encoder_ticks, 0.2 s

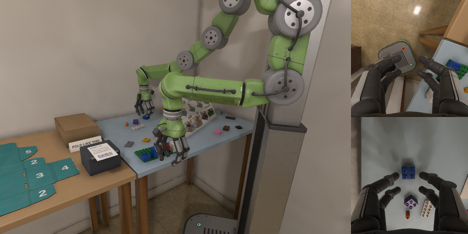R joints 19 26 13 40 151 95 -27, 552 -360 41, -1 0 -100, -94 35 1, 41, tips 18 -29 147, 18 29 147, -18 29 147, -18 -29 147. L joints 0 -50 37 105 144 112 -60, 254 196 87, 0 0 -100, 91 -41 0, 36, tips 19 26 147, 18 -26 146, -18 -26 146, -18 26 147. Torso joints 839. Base. Camera 119 820 467, 18 -92 -34, -98 -21 3
2262,2344,2198,2500,3766,3129,1744,41,18,-29,147,18,29,147,-18,29,147,-18,-29,147,2043,1474,2465,3248,3683,3317,1363,36,19,26,147,18,-26,146,-18,-26,146,-18,26,147,839,0,0,2048

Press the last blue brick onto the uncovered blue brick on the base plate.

2262,2370,2165,2474,3786,3084,1763,42,18,-29,147,18,28,147,-18,29,147,-18,-29,147,2043,1474,2465,3248,3683,3317,1363,36,19,26,147,18,-26,146,-18,-26,147,-18,26,147,839,0,0,2048
